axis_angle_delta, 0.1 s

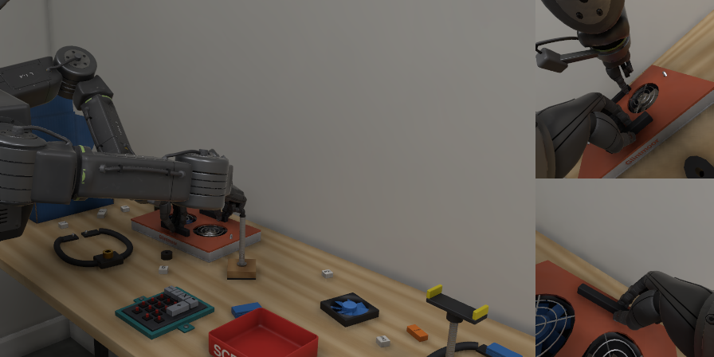R 634 72 42, 2 30 -95, 98 19 8, 6, tips 13 29 105, 17 47 106, 8 47 105, -8 34 52, -18 33 47. L 505 75 42, 20 4 -98, -96 -19 -20, 6, tips 13 -29 104, 19 -48 105, 3 -49 105, -10 -50 102, -23 -44 92. Base. Camera -202 -1167 629, 59 75 -31, 79 -61 3

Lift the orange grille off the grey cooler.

right position: 0.0 0.0 -0.1; gripper: 0.0; thumb: 0.3 3.0 -1.5; index: -0.1 -1.8 -0.7; middle: -0.3 -1.2 -0.7; ring: 0.0 0.0 0.0; little: 0.1 0.0 -0.1
left position: 0.0 0.0 -0.1; rotation: 0.10 -0.17 0.98 0.1; gripper: 0.0; thumb: 0.3 -2.6 -1.2; index: -0.2 1.5 -0.7; middle: 0.1 0.9 -0.5; ring: 0.0 0.4 -0.1; little: 0.0 0.0 0.0
base: 0.0 0.0 0.0
